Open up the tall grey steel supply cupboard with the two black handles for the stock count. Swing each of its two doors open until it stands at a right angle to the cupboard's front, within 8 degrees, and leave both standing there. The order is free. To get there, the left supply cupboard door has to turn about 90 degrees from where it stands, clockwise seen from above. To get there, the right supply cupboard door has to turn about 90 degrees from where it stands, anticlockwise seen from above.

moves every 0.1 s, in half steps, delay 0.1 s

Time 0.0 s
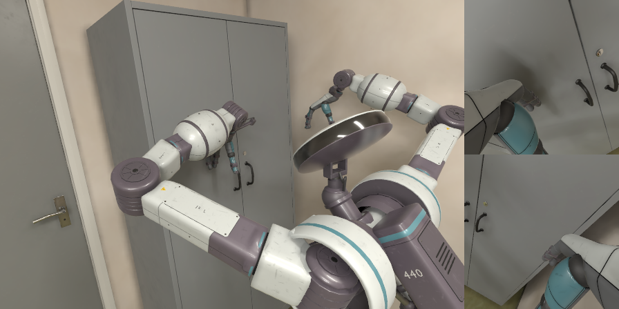C513 R607556593500600500432500573119t521486652i530630654m506630655e704552510 L484579522500600500568500427119t522514652i530370654m506370654e436554411

hold
R494504497500502503500t500503501i500497501m500496500
R486512495499506504500t500507501i500493501m500493500
R470524488497512509500t500510501i500490501m500490500
R453538480498520514500t500511500i500490500m500489500
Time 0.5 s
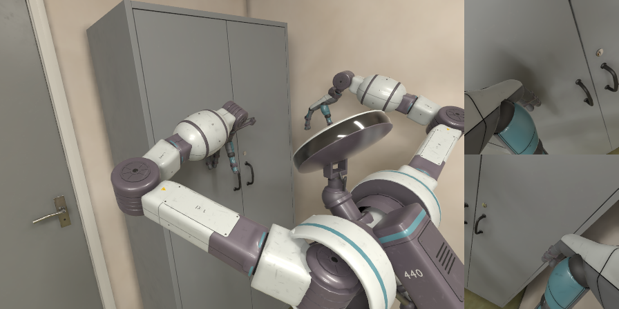C513 R605557592498600499434499576113t521492653i530624655m506625654e704553511 L484579522500600500568500427119t522514652i530370654m506370654e436554411

R440548476496524519500t500510500i500490500m500489500
R434552474496526521500t500510500i500490500m500489500
R430554472496528521500t500511500i500490500m500489500
R430554472496528521500t500511500i500490500m500489500
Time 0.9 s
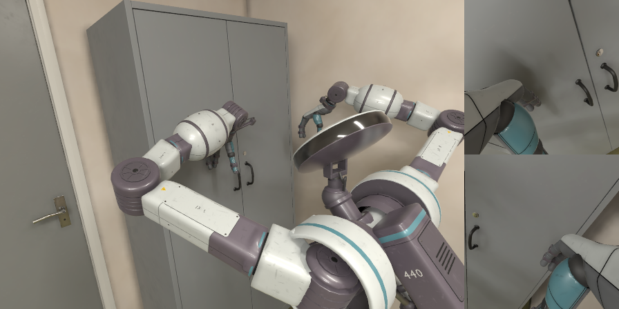C513 R591568587484599499450493586086t521505653i530611655m506611654e706556511 L484579522500600500568500427119t522514652i530370654m506370654e436554411

R430554472495528523500t500512500i500489500m500489500
R430554472495528523500t500511500i500489500m500489500
R431554474496528521500t500510500i500489500m500489500
R430554475496528521500t500509500i500489500m500489500
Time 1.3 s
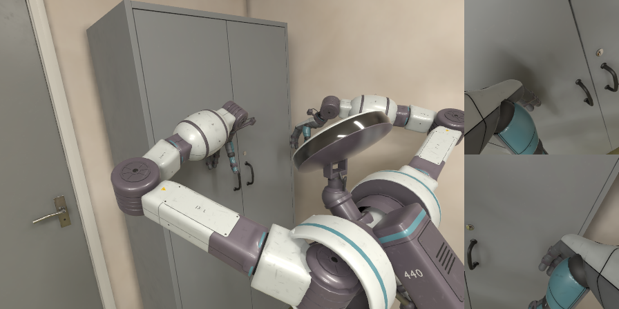C513 R575579581468595501471490595058t521519653i530597655m506597655e705555511 L484579522500600500568500427119t522514652i530370654m506370654e436554411

R430552475495528523500t500509500i500494500m500495500
R430550475495528523500t500502500i500495500m500495500
R430548478495528523500t500502500m500498500
R431546479495528523500i500496500
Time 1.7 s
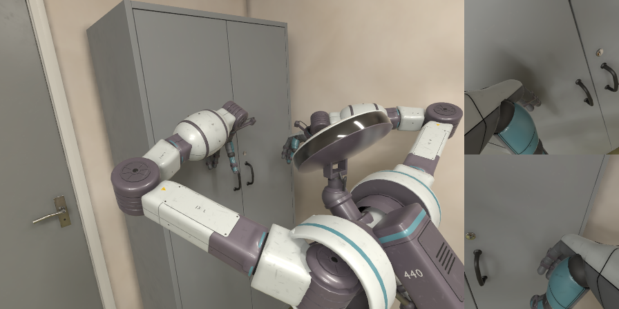C513 R559590576454589507494490599042t521526653i530588655m506588655e699549514 L484579522500600500568500427119t522514652i530370654m506370654e436554411

R434544482495528523500t501509498i500494498m500497499
R436542484496528521500t500502500i500501500m500499500
R436540486496528521500
R433538489495530523500
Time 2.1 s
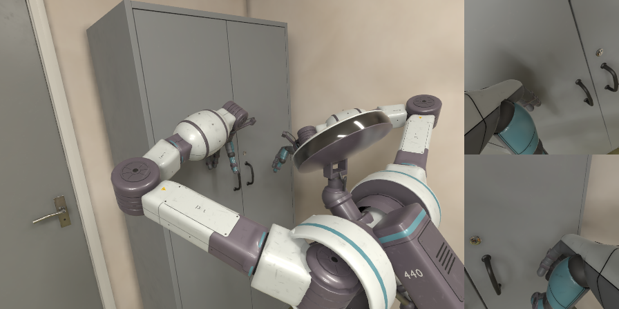C513 R544599573443581515516493598035t522530653i530585654m506586654e685540522 L484579522500600500568500427119t522514652i530370654m506370654e436554411

R428536492495526520500i500501500m500501500
R419536495495522517500e382452535
R421528500498514511500e395476539
R432520505500506506500e423506541
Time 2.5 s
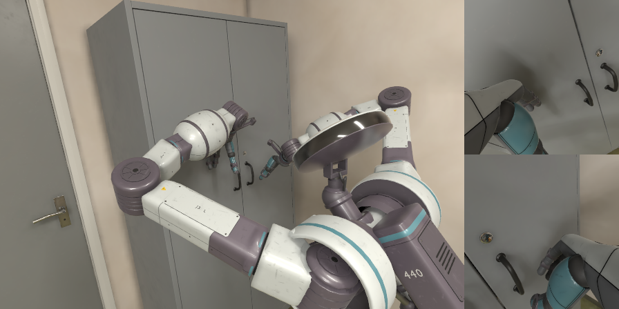C513 R527606572436573524534499594039t521528653i530587655m506587654e663531530 L484579522500600500568500427119t522514652i530370654m506370654e436554411

R452510510500502503500e451516531
R472504509e474516522
R486498506e490512513
R496498502
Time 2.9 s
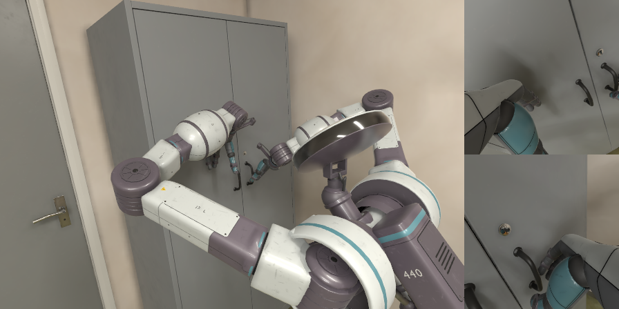C513 R518608573435572525536500593039t521528653i530587655m506587654e650532537 L484579522500600500568500427119t522514652i530370654m506370654e436554411

R500500500
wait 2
L500500500
R500500500t500502500i500498500m500498500 Lt500498501i500502501m500502500
R496498502t500505500i500495500m500495500 Lt500495501i500505501m500506500
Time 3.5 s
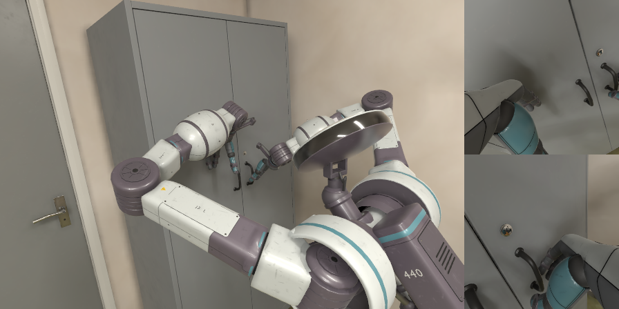C513 R517608574435572525536500593039t521528653i530587655m506587654e650533537 L484579522500600500568500427119t522514652i530370654m506370654e436554411

R493498504t500505500i500495500 Lt500492501i500508501m500509500
R492498503t500505500i500495500m500495500 Lt500490501i500509500m500510500
R492496503t500504500i500495500m500495500 Lt500490500i500510500m500510500
R492496503t500504500i500495500m500495500e496506504 Lt500489500i500510500m500511500
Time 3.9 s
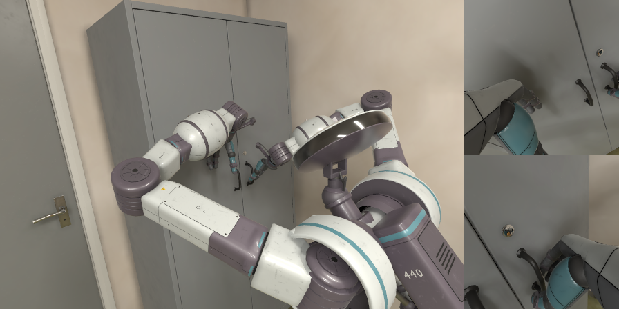C513 R516608574435572525536500593028t522534653i530582655m506582654e648532538 L484579522500600500568500427105t522505653i530379655m506379654e436554411

R492496503t500504500i500494500m500495500e500516511 Lt499489500i500510500m500511500
Rt500504500i500494500m500495500e502520513 Lt499489500i500511500m500511500
R497500503t500504500i500494500m500495500e503518511 Lt500489500i500511500m500511500
R497500503t499505500i500494500m500495500e502510507 Lt500490500i500511500m500511500
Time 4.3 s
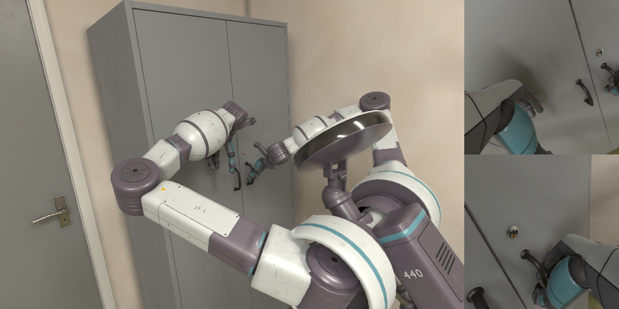C513 R515607575435572525536500593017t522538653i530575655m506576655e648535539 L484579522500600500568500427078t521492653i530393655m506392654e436554411

Rt499505500i500494500m500501500e496502502 Lt500491500i500511500m500511500
R497498500t500505500i500494500 Lt500491500i500511500m500511500
R497498500t500505500i500494500 Lt500491500i500505500m500506500
Rt500505500 Lt500491500i500505500m500505500
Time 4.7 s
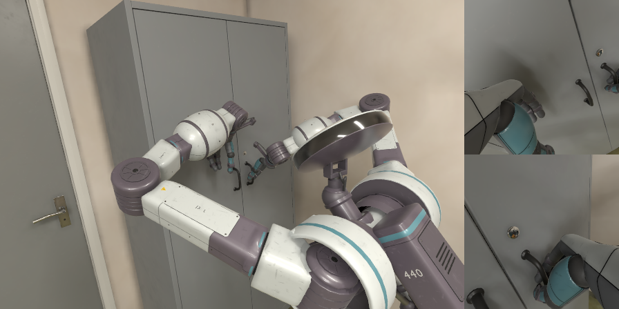C513 R514607575435572525536500593007t521544653i530568655m506575655e648536540 L484579522500600500568500427053t521480653i530407655m506406654e436554411

R499500501t500505500 Lt500500499m500501500
Rt500503500i500498499m500499500 L504502501500504503500t501491498i500511498m500506499
Rt501507498i500494498m500496499 L506506503500508506500t500499500i500502500m500502500
Rt502517494i499488495m500493498 L510510507500514508500t500496500i500503500
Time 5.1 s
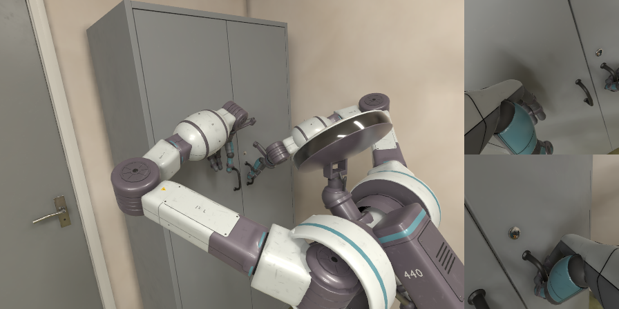C513 R514607575435572525536500593001t521549654i530565655m506576655e648536540 L484579522499600500568500426040t521473653i530413654m506411654e436554411

R501500499t503526489i499481492m500490496 L516514509502520510500t501489498i500506499m500504499
R507500493500496500500t503523491m500492497 L519516509502524513500t500501500i500499500m499500500
R515500487500492500500t503523490i499481492 L519516509502524513500i500496500m500499500
R518500487499490501500t503525489i496481491m501491496 L522516509502524516500i500494501
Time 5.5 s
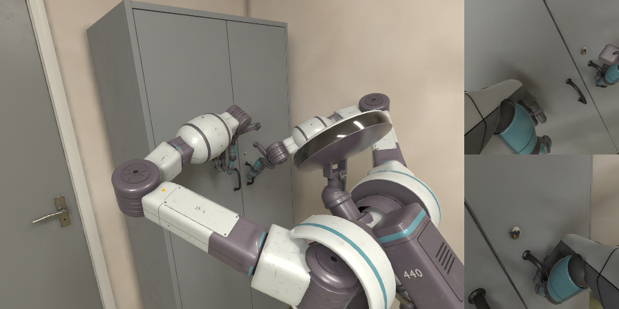C513 R514607575435572525535500594000t522552653i532562655m506573654e649536540 L487582524492600501557505418027t522465652i530419654m506415654e436555412

R521500484499492501500i498479491 L522516509502524516500t500503501
R525500479500488500500 L520516511502524513500e497506500
R533498476500482500500 L517518511502524513500e499502499
R550498467500476500500 L519516509502526513500
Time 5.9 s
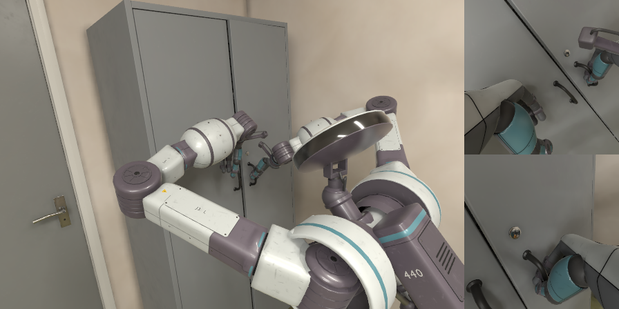C513 R518607572433572520528500596000t521552652i532562655m506572654e656540540 L491585526481598505540512409038t521472653i530413655m506413654e436557414

R563498463500472500500 L522514509503524514500
R568496463499472501500 L517514508502522513500
R568496465499472501500m500493497 L514514508500520511500
R563496471500474500500t504527488 L512514508500516508500
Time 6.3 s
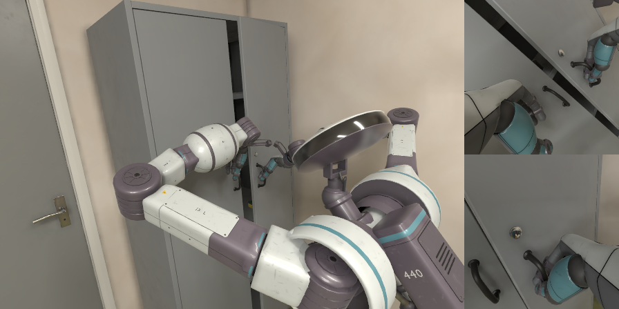C513 R530607564431572507510500600000t521551653i532561655m506571653e678556536 L494589528473596510521516404038t521472653i530413655m506413654e436558414

R559496476500478500500 L512512508500514508500
R555496480500480500500 L510510507502514507500
R553494481500482500500t505527488 L509508505502514507500
R557494483500482500500e530674476 L507510507500514508500
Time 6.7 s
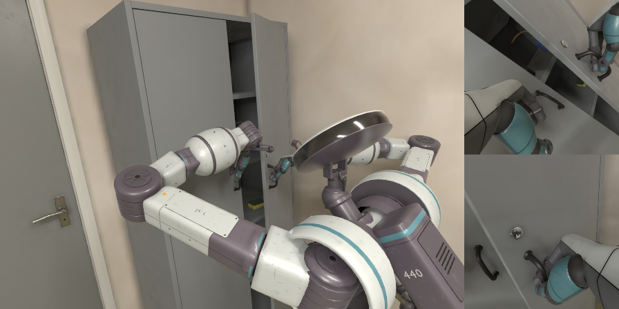C513 R542607558431572495493500600000t521551653i532561654m506571653e696587532 L496591530468594514509518402038t521472653i530413655m506413654e435560415

R566496482500482500500e523658464 L509512508502516510500
R575498485500482500500m500496498e525630450 L512512508502518510500
R584498486500482500500t506526489 L513512510500520511500
R597498490499482499500 L514516511502522513500
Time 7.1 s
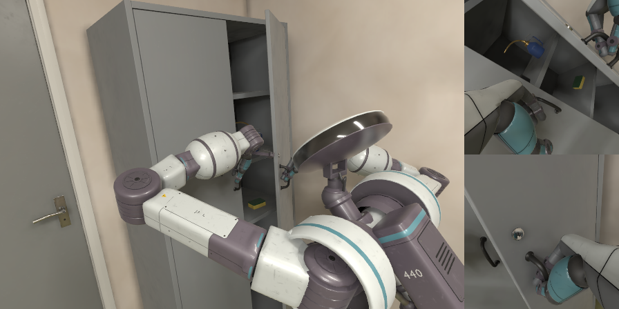C513 R558607553432572486479499598000t520552652i532561654m506569653e702629521 L498594532462591520493519402038t521472653i530413655m506413654e435562415

R606498495499484499500i496480491 L513518512502524513500
R606498501499486499500 L512516511500526514500e497506497
R606498507499490499500t507526489 L512516511500526514500e497506497
R606496512499494499500 L512516514502524513500e496510499
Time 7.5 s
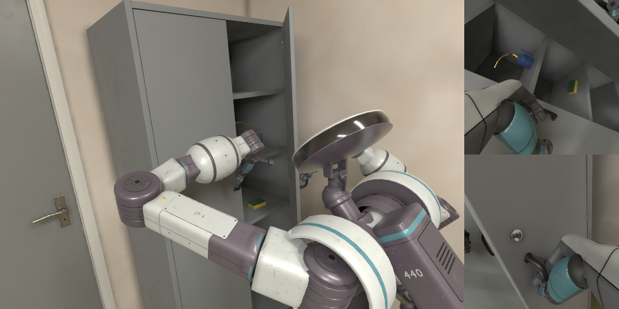C513 R577607551433572479469499595000t520552652i532561654m506569653e702648511 L501597535458587527476518405038t521472653i530413655m506413654e434564415

R604496518m500497499 L510516515502524513500
R603498522t508527488e513526457 L509516514503524514500
R604496529501504499500e517514458 L507516513503524514500
R603496534501508499500t509527488 L507512513500524514500
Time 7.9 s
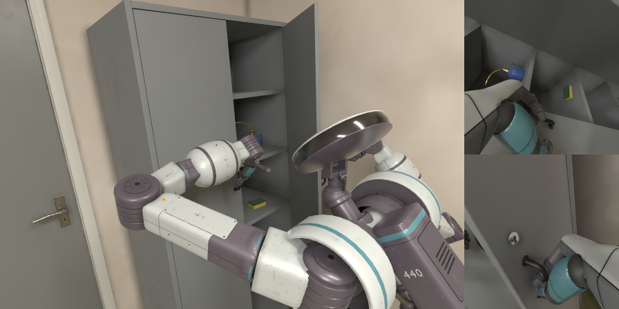C513 R600607554434571476466500594000t519552652i531560654m506568653e702660501 L503600538455582536457516411038t521472653i530413655m506413654e434566416

R599496538500512500500 L506510514500526514500
R596496544500516500500 L506514514502526513500
R592496548500520500500 L503514514502524513500
R588496550500522500500 L502512513500524514500
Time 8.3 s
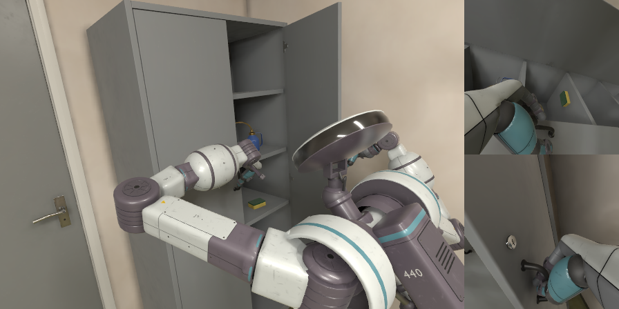C513 R621607562433572482474500597000t519553652i531560654m506568653e704663495 L504602542454576546439511421038t521472653i530413655m506413654e433568415

R582496550503524500500i497480490 L502510516500524514500e500500500
R575496549503524500500t510525489i497479490 L502510518502524513500e500500500
R565496545501522499500t505523490i497480491m501495497 L498510526502524513500e500502503
R552496541501522499500 L491514536502522513500e503506511
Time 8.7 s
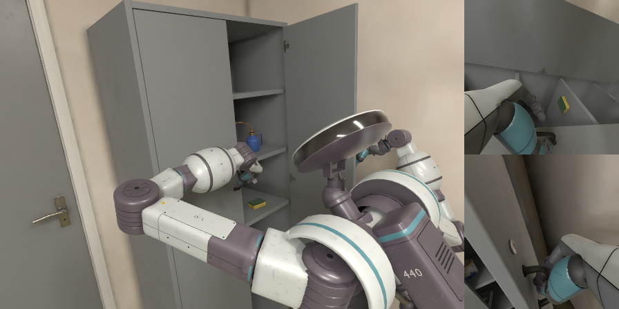C513 R638607574431572492489500599000t519555651i530563655m506569653e705663493 L505605546456571555425504434038t521472653i530413655m506413654e433569415

R542496531501520499500 L486510541502514510500e505506515
R536496523503516500500 L483506539500506503500e505506515
R527496515503512500500 L485500527500502500500
R521496506501510501500 L491498516
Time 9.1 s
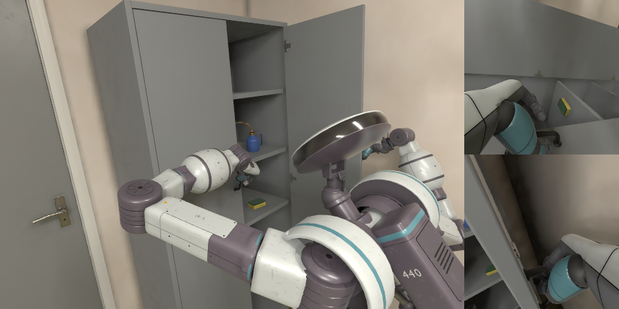C513 R646607583431572500502501600000t518556651i531563655m507569653e706662493 L502608555458568560418500442038t521472653i530413655m506413654e434570419

L497498506
R513496495
hold
hold
Rt505516493i498482492m500496498
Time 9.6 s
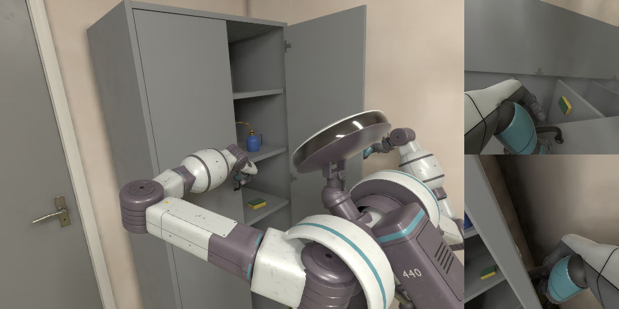C513 R647607585431572503505501600000t518556651i531563655m507569653e706661493 L500608558458568560418500443038t521472653i530413655m506413654e434571420

Rt504508496i499487495m499498499
Rt503500499i498493497m499501500 L506496497
Rt503506498i495491496m500498499 L507494496
Rt505517493i496483492m500494497
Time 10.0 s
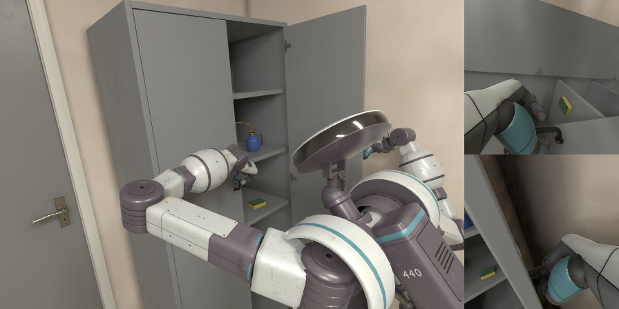C513 R647607584431572503505501600000t518556650i532562655m506571654e706661493 L500608558458568560418500443038t521472653i530413655m506413654e434571420

Rt506520491i497480491m500492496
Rt506518492
Rt505515494i494485493
Rt506511496i499486494m501494497 Lt500497500i500502500m500501500
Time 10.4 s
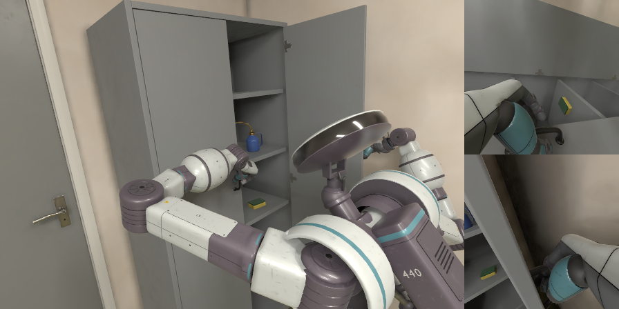C513 R647607585431572503505501600000t516562648i529561654m505571654e706661493 L500607557458568560418500443038t521472653i530413655m506413654e434570420

R514498494t504504499i503494498m501498499 L503498500t500494500i500505500m500504500
R517498494t503500500i504499500m501500500 L501498501i500505500
R517496494t501499500i501500500 L500500503t500495500i500505500m500504500
Rt501498500i500499499m500500499 L500500503t500496500i500505500m500504500
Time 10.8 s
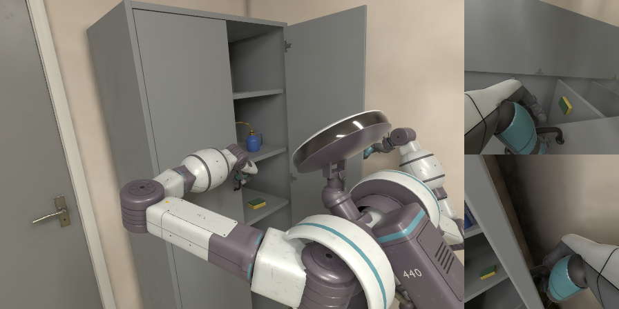C513 R648607585431572503505501600000t517562648i532564655m506573655e706661493 L500607558458568560418500443029t522466653i530418655m506416654e434570420

R514496494i499498499m500500499 L500498503t500496500i500505500m500504500
R515498495t500496500i499499498m499501498 L500498503t500496500i500505500m500504500
R515498495t501489502i499508499m499504498 L500500503t500496500i500505500m500504500
Rt503482504i499509497m500507498 Lt500496500i500505500m500504500
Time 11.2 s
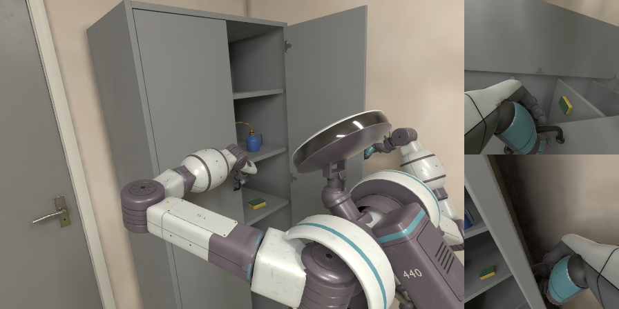C513 R649607584431572503505501600000t517559648i533568655m506579655e706661493 L500608559458568560418500443019t522461653i530424655m506421654e434571421

R513496495t503479504i498517498m500509498 L501498499t499496500i500506500m500504500
R510498495t503475504i497517499m500510498 L500498500t499495500i500506500m500504500
R506498497i498511501m500510499 Lt500495500i500506500m500504500
R506500500t501487501i499503501m500503501 L499502501t500501500i500506500m500504501
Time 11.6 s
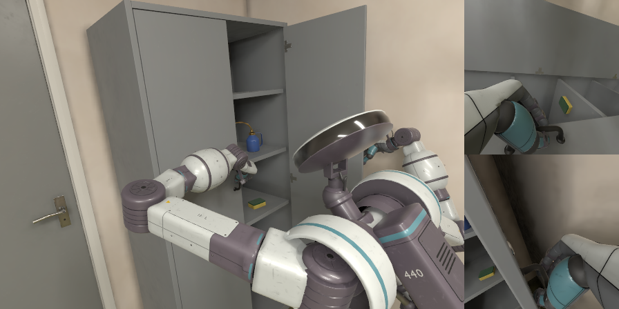C513 R652607584430572504506500600034t521535653i530587653m505591653e706662492 L500608559458568560418500443008t521457654i530431655m506426654e434571421

R513500501t501495500i500499501m500497501 L500502503m500504500
R523498499t500499500m500495501 Li500501499m500505500
R538494495t500502500m500496500 Lm500506500
R549490489m500497500
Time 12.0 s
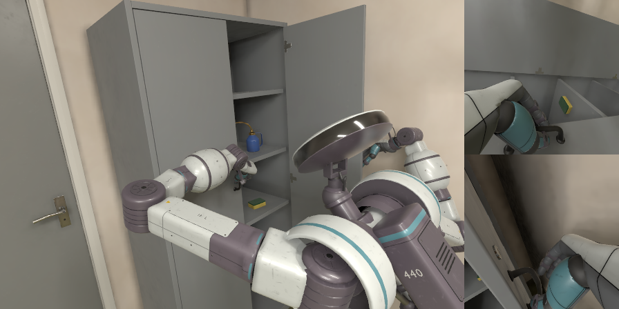C513 R655606584431572504506500600041t521527653i530587654m505590654e706662492 L500608560458568560418500443005t521458654i530434655m506431655e434571421

R549476480t500501500 Lt501493498i500505499m500500499
R543464472 Lt502482495i500512496m500502497
R532458469e522472494 L505500491500502500500t503474491i499518493m500505496
R522462471e532466481 L509500484500506500500t503474490i499519492m500506497
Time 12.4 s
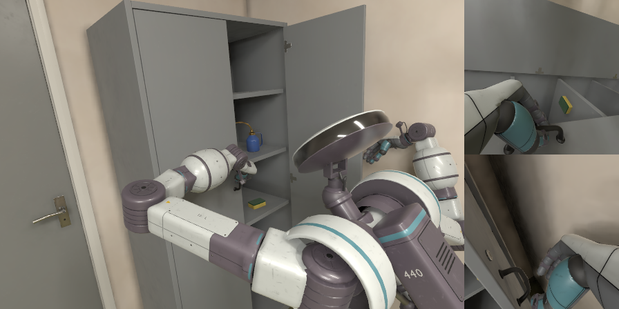C513 R665600579430572504506500600038t521529653i530587654m505588654e707661492 L499608559458568560418500443000t522454653i530435654m506435653e434571421

R511476480e522476485 L515498481500506500500
L519498480500506500500i499521491m500502499
L524500468499510501500i497522490
L532500451497514500500
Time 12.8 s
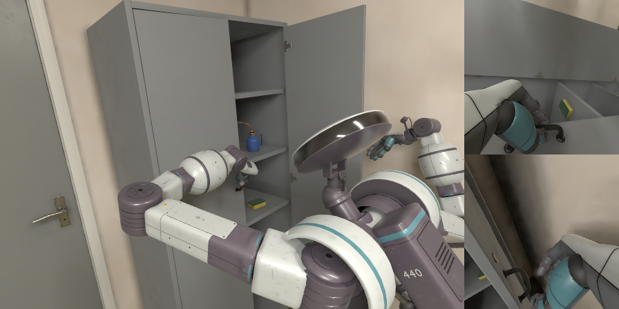C513 R667597576431572504506500600038t521529653i530587654m505588654e711656489 L501608556461567563415501447000t522452652i533435655m506440650e433572419

L542500432497520500500e486492462
L546500419496524502500
L542502408496528502500
L539500403497528500500t503480492i496516493m500501500
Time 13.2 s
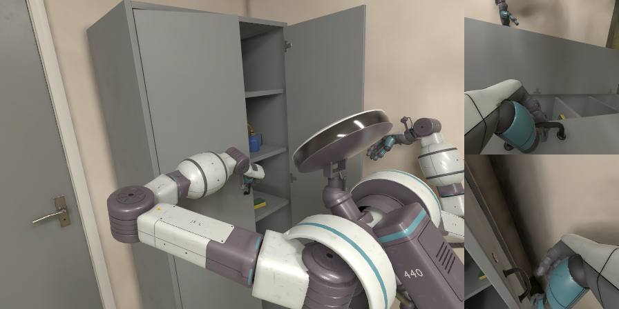C513 R667596575431572504506500600038t521529653i530587654m505588654e711656489 L510608541471568567408500461000t522449651i533439654m506440650e430572411

L532500399497528500500m500502500e478510433
L528500397494530500500i498517492m500501500e478512430
L522498395494530500500i502519492m500502500e481520430
L515498393497530500500t505478491e482532426
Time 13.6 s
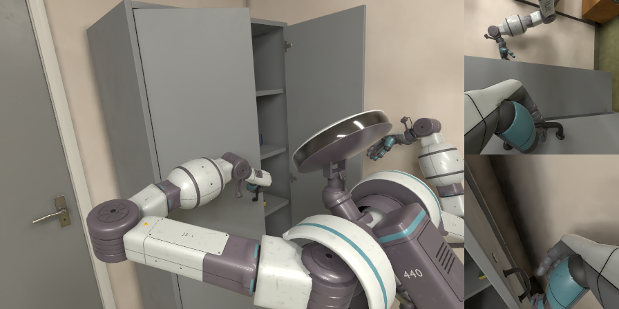C513 R667596575431572504506500600038t521529653i530587654m505588654e711656489 L517608520487569571402500481000t519449651i525437654m506440651e425575396

L508498392497528500500e481536419
L502500392496528499500e485542420
L495500394496528499500m501502499e490544420
L490500394496528502500t506477491e492542413
